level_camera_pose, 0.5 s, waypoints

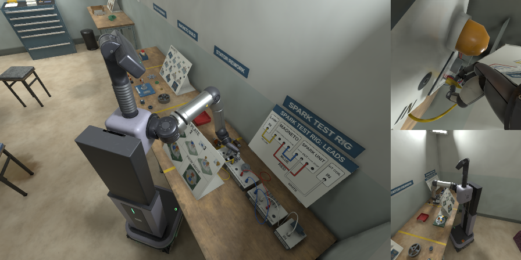R 248 914 601, -16 45 -88, 98 -3 -19, 3, tips 15 27 90, 16 47 92, 6 38 52, -9 37 46. Base. Camera 986, 2 73 68, 100 -3 0
R562729400484545412598497481003t500500500i500500500m500500500r500500500 B500500500

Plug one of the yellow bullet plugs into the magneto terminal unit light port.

R562730400484546412598497480000t503515493i502486491
